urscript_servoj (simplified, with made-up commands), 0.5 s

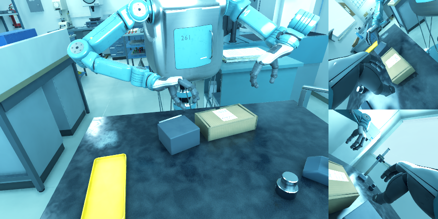R joints 18 66 -49 124 -52 -17 104, 456 -177 158, 56 40 -72, 60 41 69, 53, tips 15 12 124, 21 81 125, 4 80 126. L joints 55 29 -38 94 80 -90 -46, 479 118 184, 0 0 -100, 3 100 0, 62, tips 15 -8 124, 21 -85 125, 4 -85 125. Torso joints 306. Base. Camera 1023 -439 477, -84 25 -48, 32 94 -8
right: servoj([0.3195, 1.1512, -0.8506, 2.1700, -0.9009, -0.3025, 1.8216])
right: rq_move(113)
right: set_thumb([0.015, 0.012, 0.124])
right: set_index([0.021, 0.081, 0.125])
right: set_middle([0.004, 0.080, 0.126])
left: servoj([0.9563, 0.4991, -0.6639, 1.6448, 1.3964, -1.5740, -0.8030])
left: rq_move(91)
left: set_thumb([0.015, -0.008, 0.124])
left: set_index([0.021, -0.085, 0.125])
left: set_middle([0.004, -0.085, 0.125])
set_torso([0.306])
set_base([0.000, 0.000, 0.0000])

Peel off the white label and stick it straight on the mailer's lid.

right: servoj([0.0122, 0.9788, -0.3305, 2.0618, -1.2969, 0.1333, 2.1253])
right: rq_move(114)
right: set_thumb([0.015, 0.012, 0.125])
right: set_index([0.021, 0.081, 0.126])
left: servoj([0.9600, 0.4976, -0.6653, 1.6389, 1.3984, -1.5788, -0.8040])
left: rq_move(90)
left: set_thumb([0.015, -0.009, 0.124])
left: set_index([0.021, -0.085, 0.126])
set_base([0.000, 0.000, -0.0001])
